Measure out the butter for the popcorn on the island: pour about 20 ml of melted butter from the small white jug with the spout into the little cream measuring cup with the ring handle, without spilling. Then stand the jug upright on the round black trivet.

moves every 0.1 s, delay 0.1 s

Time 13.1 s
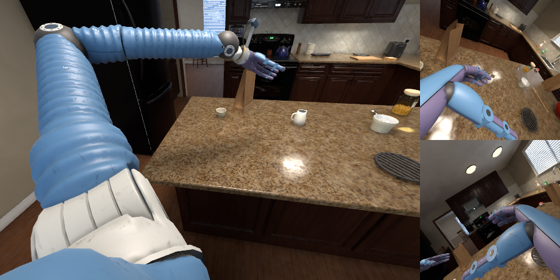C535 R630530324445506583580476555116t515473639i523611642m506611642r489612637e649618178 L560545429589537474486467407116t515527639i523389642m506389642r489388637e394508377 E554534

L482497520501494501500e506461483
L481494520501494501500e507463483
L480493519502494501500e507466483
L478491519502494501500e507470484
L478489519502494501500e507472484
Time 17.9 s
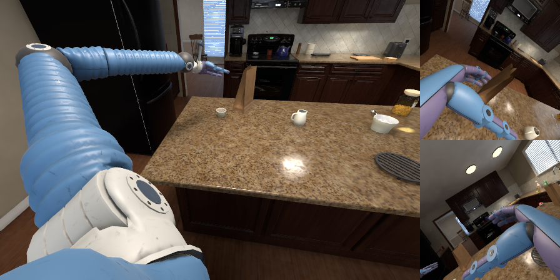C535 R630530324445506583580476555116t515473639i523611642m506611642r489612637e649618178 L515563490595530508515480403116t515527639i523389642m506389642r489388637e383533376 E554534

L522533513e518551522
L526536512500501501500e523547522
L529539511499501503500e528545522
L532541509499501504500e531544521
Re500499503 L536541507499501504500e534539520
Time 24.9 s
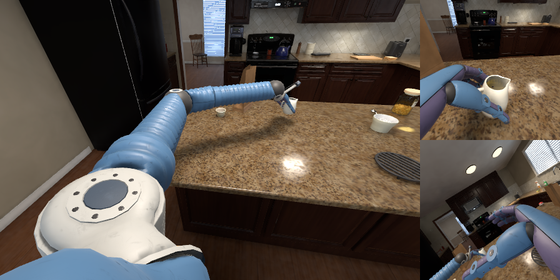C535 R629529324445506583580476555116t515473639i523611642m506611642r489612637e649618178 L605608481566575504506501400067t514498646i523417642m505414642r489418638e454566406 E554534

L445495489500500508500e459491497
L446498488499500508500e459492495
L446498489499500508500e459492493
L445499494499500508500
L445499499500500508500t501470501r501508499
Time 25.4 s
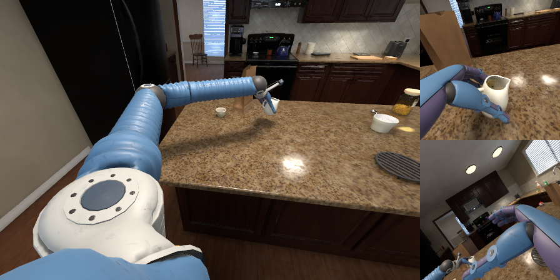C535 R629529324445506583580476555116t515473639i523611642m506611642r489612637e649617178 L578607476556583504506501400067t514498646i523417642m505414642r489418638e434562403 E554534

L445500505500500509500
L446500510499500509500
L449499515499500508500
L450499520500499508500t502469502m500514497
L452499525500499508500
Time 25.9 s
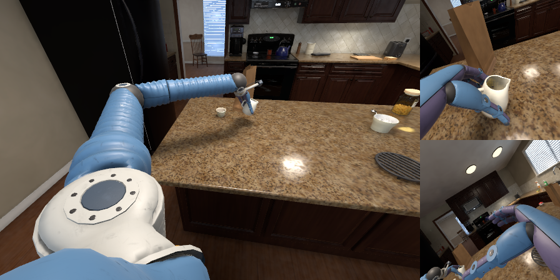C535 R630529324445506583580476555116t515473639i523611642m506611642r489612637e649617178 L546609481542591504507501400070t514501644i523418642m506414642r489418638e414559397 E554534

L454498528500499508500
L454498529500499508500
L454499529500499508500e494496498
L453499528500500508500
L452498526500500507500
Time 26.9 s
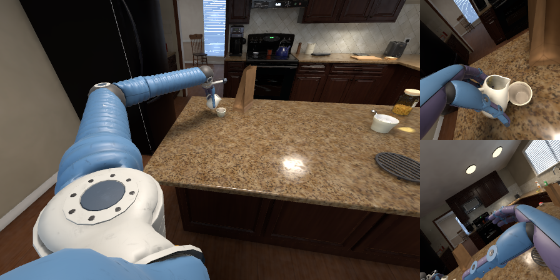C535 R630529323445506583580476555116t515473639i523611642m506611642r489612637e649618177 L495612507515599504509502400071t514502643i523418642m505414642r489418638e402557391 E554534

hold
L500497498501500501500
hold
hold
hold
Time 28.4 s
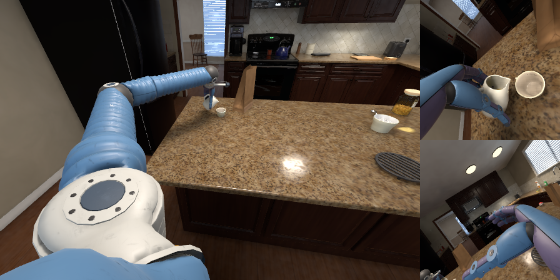C535 R630530324445506583580476555116t515473639i523611642m506611642r489612637e649618177 L494614508488599502509503400071t514502643i522418642m505414643r489418638e413559396 E554534

L505499498499499518500e531499511
L506498498499499517500
L506499498499500518500
L506498498499500518500
L506497498498500518500
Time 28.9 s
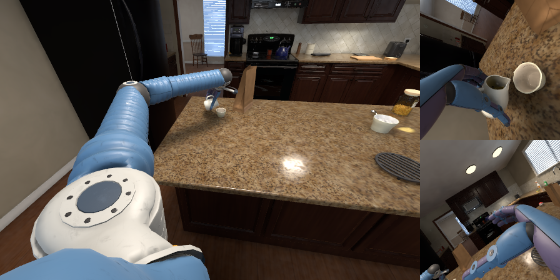C535 R630530323445506583580476555116t515473639i523611642m506611642r489612637e649618177 L495615507457590499509504400071t515502643i522418642m505414643r489418638e428559401 E554534

L506496498498500517500
L506495499499500515500
L505495499499500513500
L504495499499500511500
L503495499500500509500
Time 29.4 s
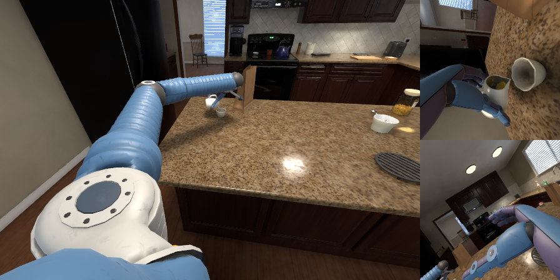C535 R630530323445506583580476555116t515473639i523611642m506611642r489612637e649618177 L496613507434575497508503400071t515502643i522418642m505414643r489418638e440560404 E554534

L503495498500501507500
L502495498
L501496499500500501500
hold
hold
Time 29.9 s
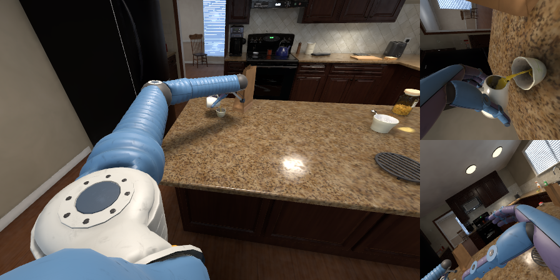C535 R630530323445506583580476555116t515473639i523611642m506611642r489612637e649618177 L497612507428569497508503400071t515502643i522418642m505414643r489418638e443560405 E554534

hold
L500497498
hold
hold
hold
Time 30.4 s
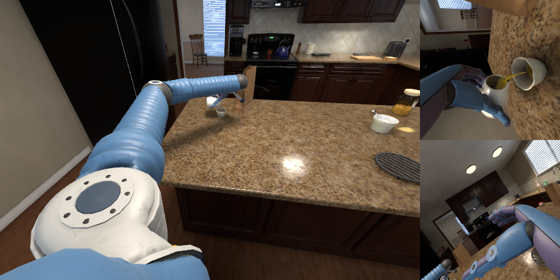C535 R630530323445506583580476555116t515473639i523611642m506611642r489612637e649618177 L497612507428569497508503400071t515502643i522418642m505414643r489418638e443560405 E554534

hold
hold
hold
hold
Li499522496m501513498r500507499
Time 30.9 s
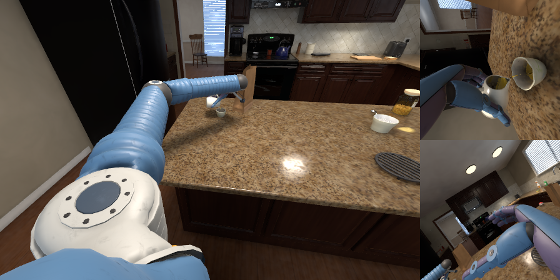C535 R630530323445506583580476555116t515473639i523611642m506611642r489612637e649618177 L497612507428569497508503400071t515502643i522418642m505414643r489418638e443560405 E554534

hold
hold
hold
L501497498500500502500
L501497498500500504500
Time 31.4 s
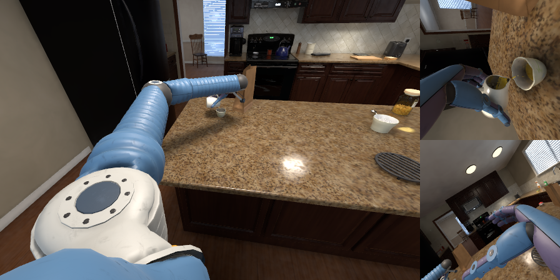C535 R630530323445506583580476555116t515473639i523611642m506611642r489612637e649618177 L497612507428569497508503400071t515502643i523417643m506414643r489418638e444560405 E554534

L501497498
hold
hold
hold
hold
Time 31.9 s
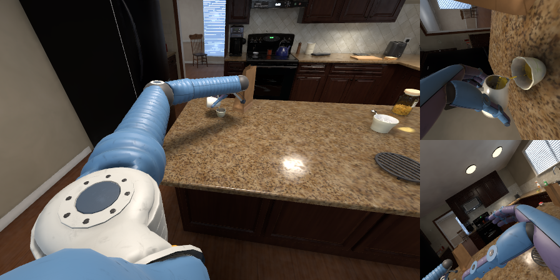C535 R630530323445506583580476555116t515473639i523611642m506611642r489612637e649618177 L497612507425567496508503400071t515502643i523417643m506414643r489418638e444560405 E554534

hold
hold
hold
hold
hold
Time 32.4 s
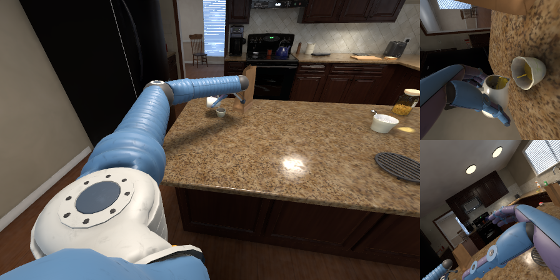C535 R630530323445506583580476555116t515473639i523611642m506611642r489612637e649618177 L497612507425567496508503400071t515502643i523417643m506414643r489418638e444560405 E554534

L500497498500500501500
L501496498500500502500
L501496499500500502500
hold
hold
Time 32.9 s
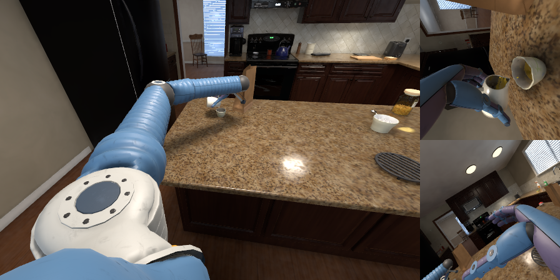C535 R630530323445506583580476555116t515473639i523611642m506611642r489612637e649618177 L497612507424565496507503400071t515502643i523417643m506414643r489418638e446560405 E554534

L500497498
hold
hold
hold
hold
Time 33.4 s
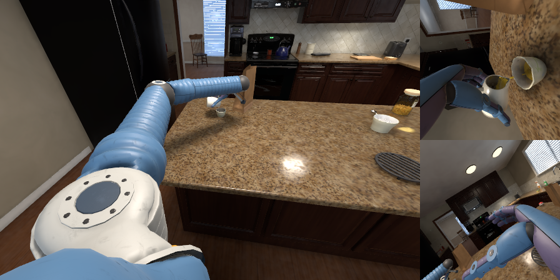C535 R630530323445506583580476555116t515473639i523611642m506611642r489612637e649618177 L497612507424565496507503400071t515502643i523417643m506414643r489418638e446560405 E554534

L497498498501500495500e497499500
L494500497502500487500
L491501497502500482500
L491500498502500480500
L492499498502500480500
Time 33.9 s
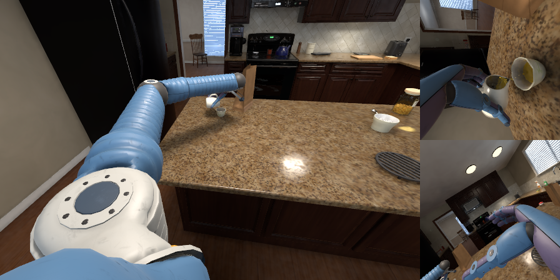C535 R629529323445506583580476555116t515473639i523611642m506611642r489612637e649617178 L496613507438578498508504400071t515502643i523417643m506414643r489418638e434559403 E554534

L494498498502500481500
L494497497502500481500
L494495497502500480500
L494494498502500481500
L495493498502500484500t501468503i497522496r502507499
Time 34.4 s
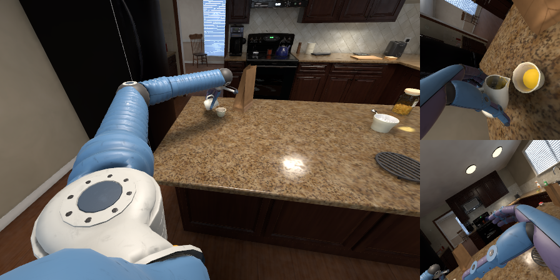C535 R630529323445506583580476555116t515473639i523611642m506611642r489612637e649617177 L494614507469595501509504401071t515502643i523417643m506414643r489418638e418559398 E554534

L497494498501500489500
hold
L500498499
hold
hold
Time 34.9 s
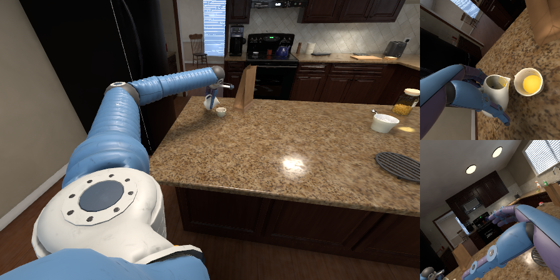C535 R630529324445506583580476555116t515473639i523611642m506611642r489612637e649617178 L494613507482598502510504401071t515501644i523417643m506414643r490418638e414558397 E554534

L499496498
hold
L499496499
hold
hold
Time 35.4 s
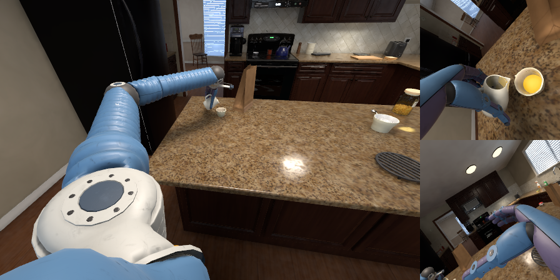C535 R630529323445506583580476555116t515473639i523611642m506611642r489612637e649617178 L494613507482598503510504401071t515501644i523417643m506414643r490418638e414558397 E554534

L500496497500500499500
L505494493500501495500
L510492489500503490500
L515491485500505485500
L517491483500506483500
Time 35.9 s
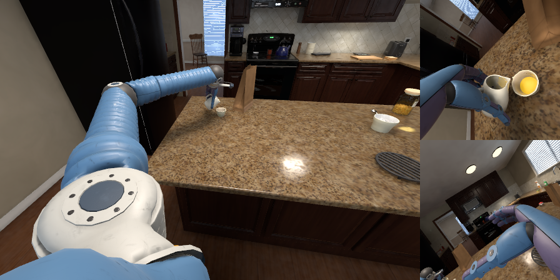C535 R630529323445506583580476555116t515473639i523611642m506611642r489612637e649617177 L498612504492600503507503400071t515501644i522417643m506414643r490418638e409558395 E554534

L518491482500506482500
L520491481499506482500
L526492477499506482500
L534493473499506483500
L539494471499506485500
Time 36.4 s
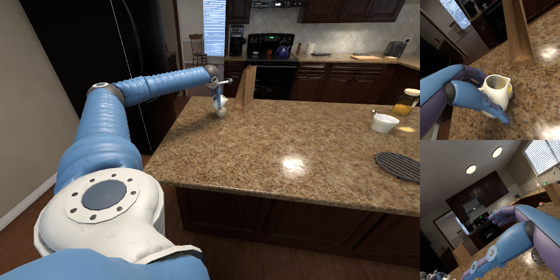C535 R630529324445506583580476555116t515473639i523611642m506611642r489612637e649617178 L512609494524597501497502400071t515501644i522417643m506414643r490418638e401557391 E554534

L543494470499505488500
L545495469499505491500e511500507
L546496469499505492500e514499508
L545496470499504493500
L544498470499504494500
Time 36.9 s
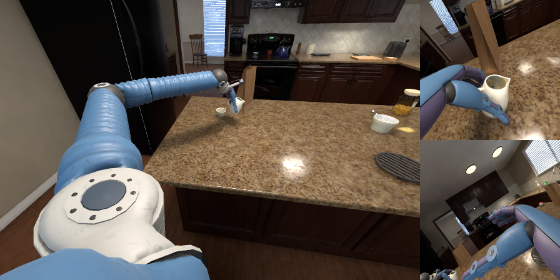C535 R630530324445506583580476555116t515473639i523611642m506611642r489612637e649618178 L536607479541591497488502401071t515501644i522417643m506414643r490418638e405558393 E554534

L545497470499504494500
L545496470499504495500
L546497470499504495500
L546497471499504495500m499513498r501506499
L545497470499504496500e530503511
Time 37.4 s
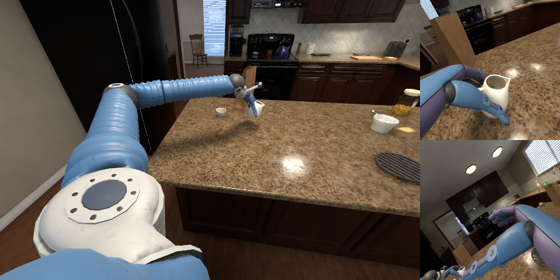C535 R630530324445506583580476555116t515473639i523611642m506611642r489612637e649618178 L561607463550586492481501402071t515501644i522417643m506414643r490418638e416560398 E554534

L545497470499504497500e530503510
L546496470499503496500e532503510
L546498470499503496500
L546498471499503497500
L546497471499503497500
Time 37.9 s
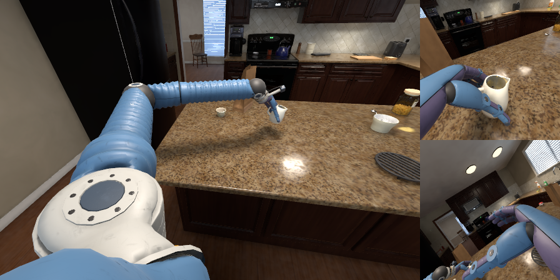C535 R630529324445506583580476555116t515473639i523611642m506611642r489612637e649618178 L584606449554583487475501403071t515501644i522417643m505414643r490418638e429561402 E554534

L545497471500503497500
L545498470500504497500e539505506
L546497470499504497500e541504505
L546497471499503497500e543505504
L546498470499503497500
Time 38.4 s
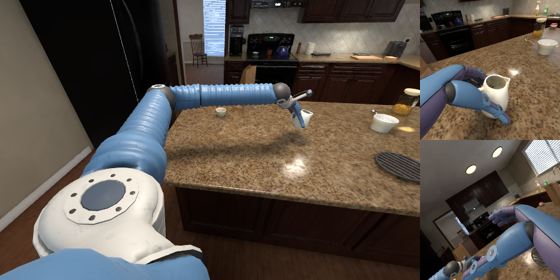C535 R629529324445506583580476555116t515473639i523611642m506611642r489612637e649618178 L611606432557580481469500405071t515501644i522417643m505414643r490418638e452564406 E554534

L546498470500503497500
L545497471500503497500
L545498471499503497500e544505498
L546498471499503497500
L546497470500503497500
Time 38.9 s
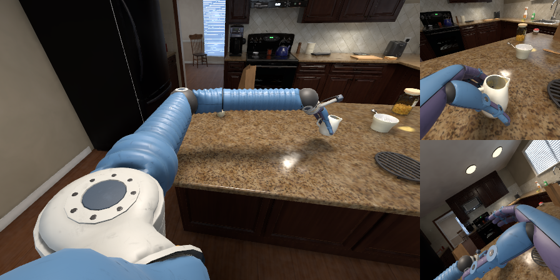C535 R629529324445506583580476555116t515473639i523611642m506611642r489612637e649617178 L636606417560576476463500407071t515501644i522417643m505414643r490418638e474567405 E554534

L546499470500503497500e545507493
L546498471499504497500
L545499471499504497500
L545500471499503497500e546508487
L546500471499503497500e547506485
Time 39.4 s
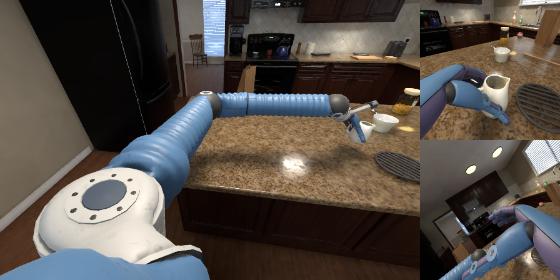C535 R629529324445506583580476555116t515473639i523611642m506611642r489612637e648617179 L659607403561573471457501410071t515501644i522417643m505414643r490418638e492570402 E554534

L546499471500503497500e548507483
L545502471500503497500e547510481
L544503472499504497500t500469502i499523495m501513497r500506500e545509480
L539506476499504497500e539509480
L531511480499504497500e532510482
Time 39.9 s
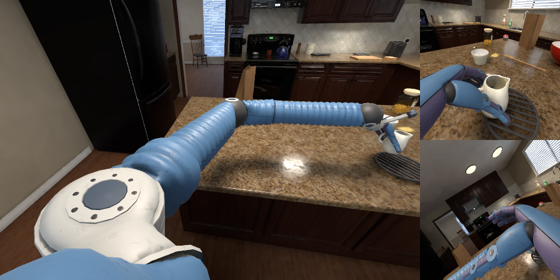C535 R629530324445506583580476555116t515473639i523611642m506611642r489612637e648618179 L686609387563570465450501413071t514501644i523417643m505414643r489417639e519574392 E554534

L521511486499503497500
L513509491500502498500
L506503496500501499500
hold
L498498500
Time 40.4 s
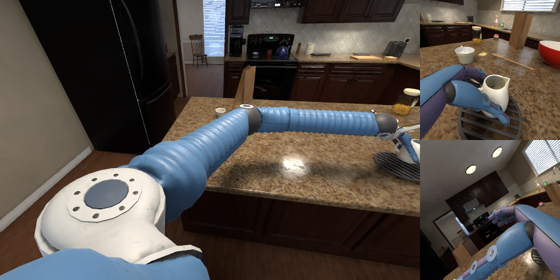C535 R629530324445506583580476555116t515473639i523611642m506611642r489612637e648618179 L695614381563567461446502416071t514502643i523417643m506414643r489417639e525577388 E554534

hold
hold
L499498500
hold
L499499501
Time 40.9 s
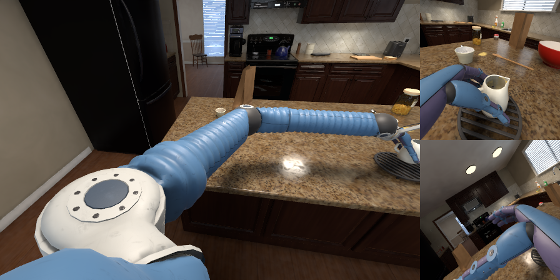C535 R629530324445506583580476555116t515473639i523611642m506611642r489612637e648618179 L695614381563567461447502415071t514502643i523417643m506414643r489417639e525577388 E554534

hold
hold
hold
L499499500
L499507499502500501500
